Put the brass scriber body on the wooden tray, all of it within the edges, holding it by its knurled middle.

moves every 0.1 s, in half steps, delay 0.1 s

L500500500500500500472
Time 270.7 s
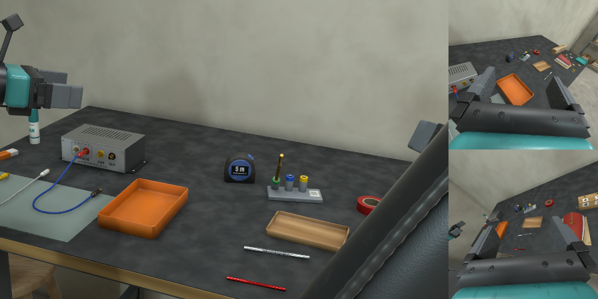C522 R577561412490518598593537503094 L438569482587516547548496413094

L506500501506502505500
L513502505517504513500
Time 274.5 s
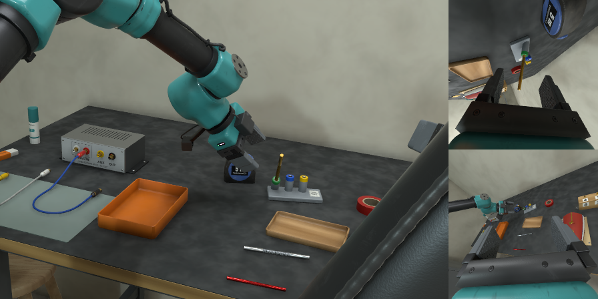C522 R577561413490518598593537503094 L523609518566570526519451585066

hold
L500500500
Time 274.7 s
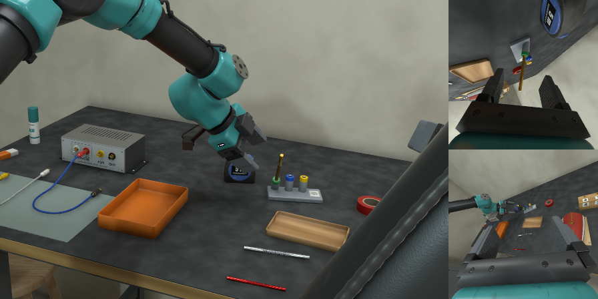C522 R577561412490518598593537503094 L523609518566570525522450583066

L500500500500500500464
L508506504
L517518510
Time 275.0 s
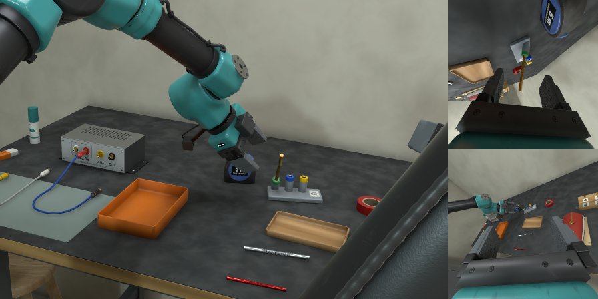C522 R577561412490518598593537503094 L523609519566570525522450584066

L527530513
L534534513
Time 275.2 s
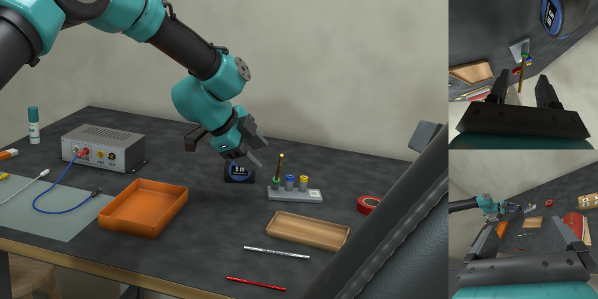C522 R577561412490518598593537503094 L525611520566571525522450583044

L534534513
L530530511
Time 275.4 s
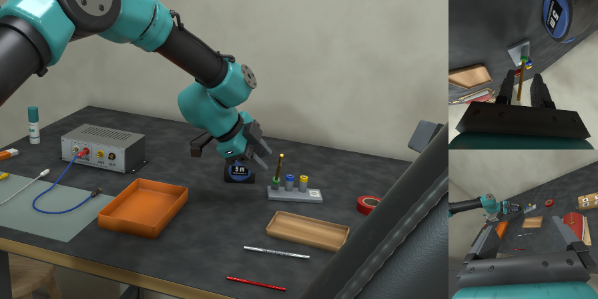C522 R577561412490518598593537502094 L528615521566571525522450584030

L523524508
L516518506
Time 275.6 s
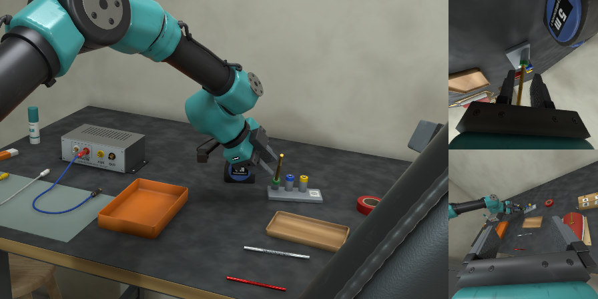C522 R577561413490518598593537502094 L532618523566571525522450584030

L510510503
hold
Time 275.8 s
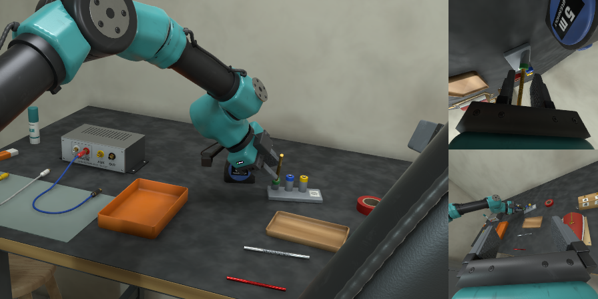C522 R577561413490518598593537503094 L533620523566571525522450584030

hold
L498498501500500500470
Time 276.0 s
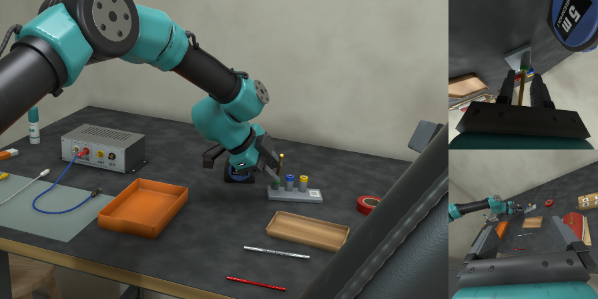C522 R577561412490518598593537503094 L534621523566571525522450584030

hold
L501500502
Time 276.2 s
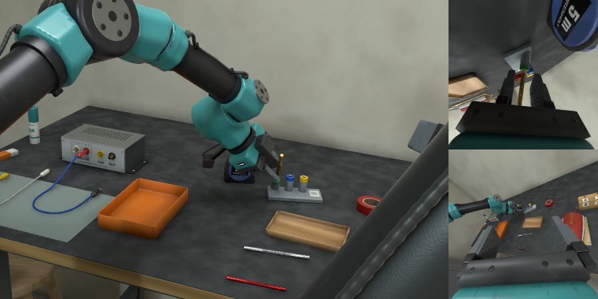C522 R577561412490518598593537503094 L534621523566571525522450584026

L501500502
L500498500
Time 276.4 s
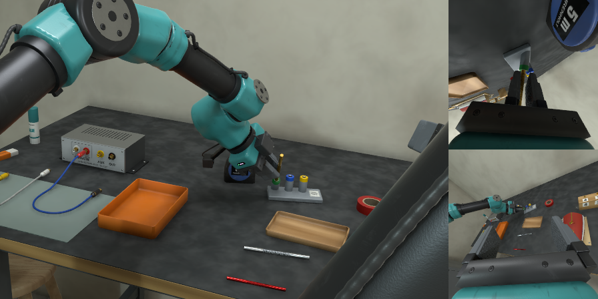C522 R577561412490518598593537503094 L534621523566571525522450584009

L501488494
L501476487
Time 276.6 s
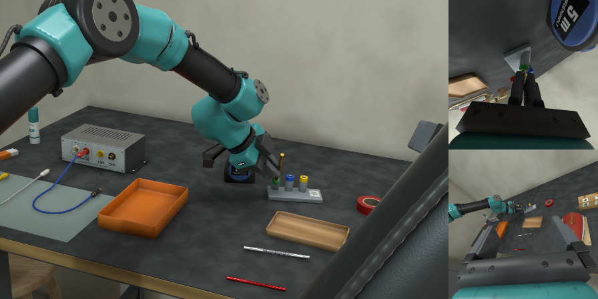C522 R577561412490518598593537503094 L534621523566571525522450584007

L499466481
L499462478499498498500
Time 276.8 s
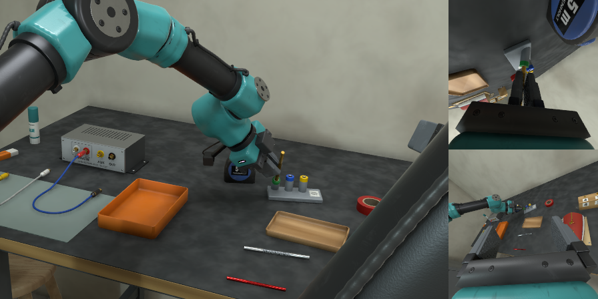C522 R577561412490518598593537503094 L534618522566571525522450584007

L500464476489490495500
L500472473478480494500
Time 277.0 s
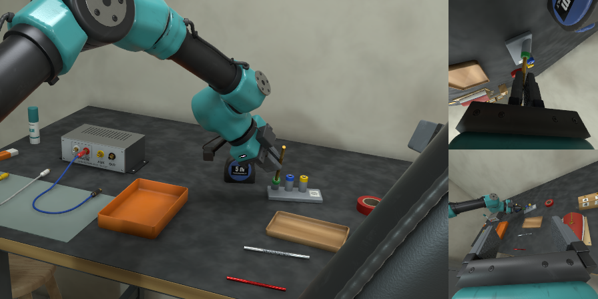C522 R577561412490518598593537503094 L534615520566571525522450584007

L503482473466472490500
L504490475457464489500
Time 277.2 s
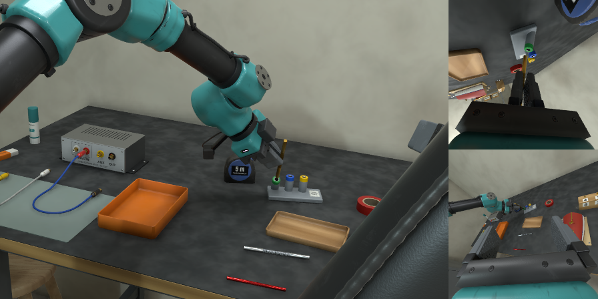C522 R577561412490518598593537503094 L534611517566571524514456589007

L504496475455460488500
L506496474452458488500
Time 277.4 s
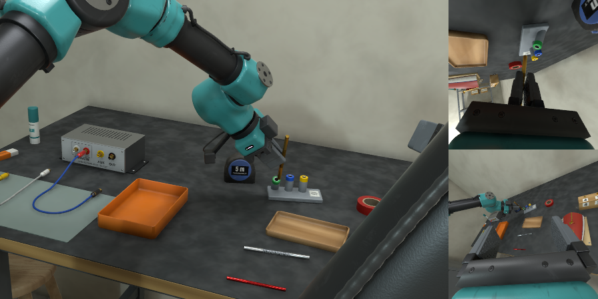C522 R577561413490518598593537503094 L535610514567571522500471596007

L507500473452458488500
L509500471453460489500
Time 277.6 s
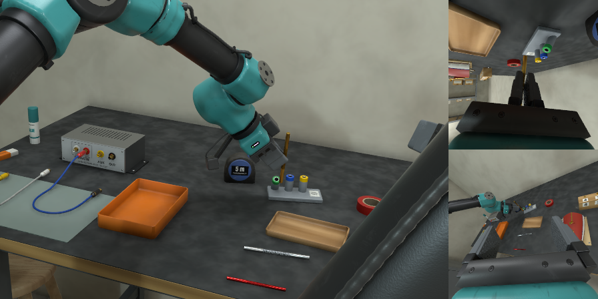C522 R577561412490518598593537503094 L535609512567572521487484598007

L511500470453460489500
L511500470451458491500
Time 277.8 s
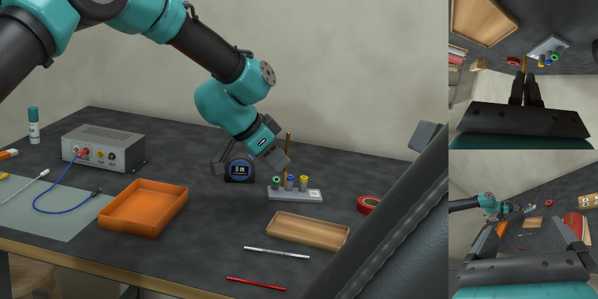C522 R577561412490518598593537503094 L536609509567572518471503596007

L511502470453458492500
L512502472453458492500
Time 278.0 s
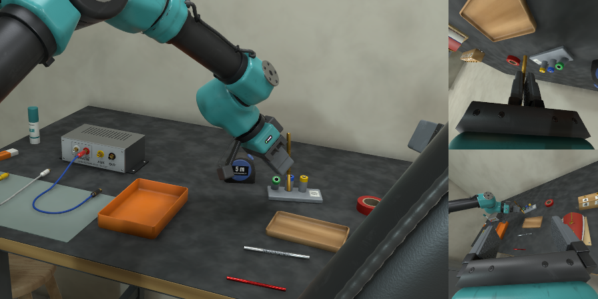C522 R577561412490518598593537503094 L537609505567572515454525585007

L515502472453458492500
L515504472454458494500
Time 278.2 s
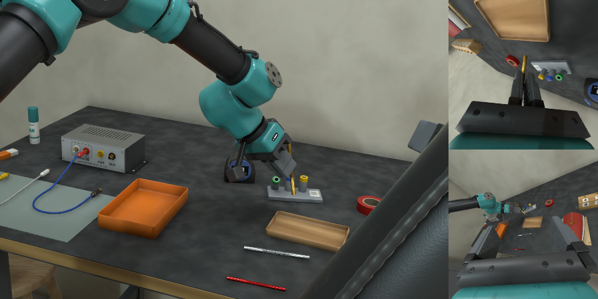C522 R577561412490518598593537503094 L539610501567573512442541571007

L515504472454458494500
L515504472452458495500
